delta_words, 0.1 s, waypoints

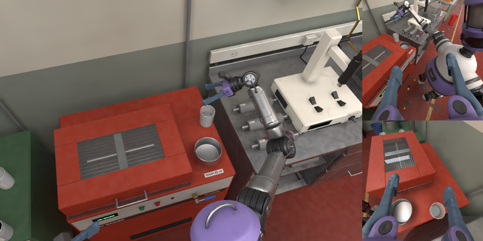R 131 965 797, -83 55 3, 17 21 96, 100. L -167 722 137, 70 47 54, 71 -40 -58, 100. Camera 1314, 1 83 56, 100 -2 0

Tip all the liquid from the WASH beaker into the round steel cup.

R right 29 down 38 away 17 tipaway 3 cw 2 tipright 1 L right 0
